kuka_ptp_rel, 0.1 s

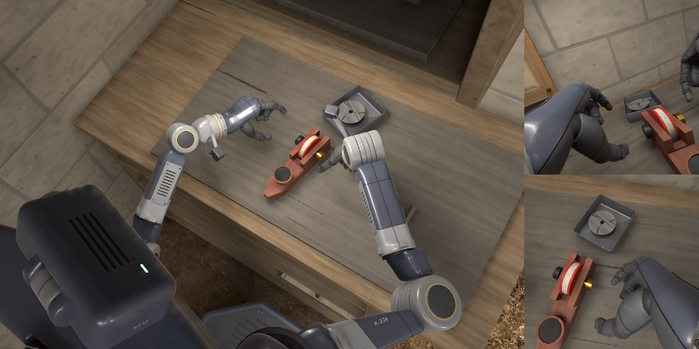R joints 25 67 -74 77 65 -75 71, 548 -16 99, -33 50 -80, 88 -16 -46, 39, tips 15 9 124, 15 84 125, 6 43 74, -10 40 66, -21 39 59. L joints 46 14 -38 101 54 -50 -23, 562 157 116, 44 -47 -76, -82 13 -55, 40, tips 15 -9 124, 15 -84 125, 6 -43 74, -10 -40 66, -21 -39 60. Torso joints 575. Base. Camera 96 -312 1165, 28 35 -89, 56 -82 -14

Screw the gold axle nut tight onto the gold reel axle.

R: PTP_REL {A1 1.38, A2 1.27, A3 -2.51, A4 6.58, A5 -6.53, A6 -1.05, A7 4.53}
R: GRIP(39.8)
L: PTP_REL {A1 0.69, A2 4.80, A3 -1.51, A4 2.44, A5 -3.90, A6 -6.19, A7 6.70}
L: GRIP(39.3)
SET_torso({t1 -1.0})
